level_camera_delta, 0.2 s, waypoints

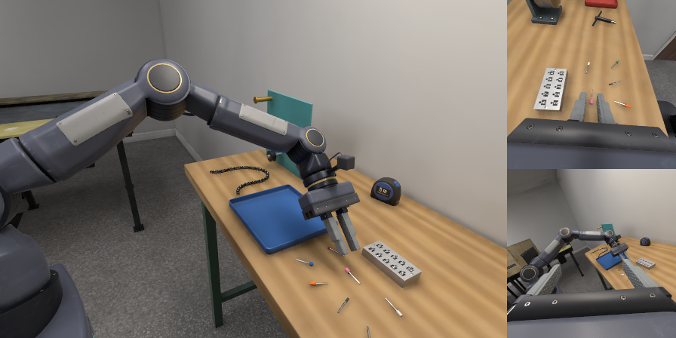R 93 114 41, -16 7 98, 95 29 14, 110. L 184 374 420, 31 68 -66, -91 0 -42, 18. Camera 429, 0 44 90, 100 0 0

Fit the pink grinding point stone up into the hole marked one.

R500500500500500500500 L499502499
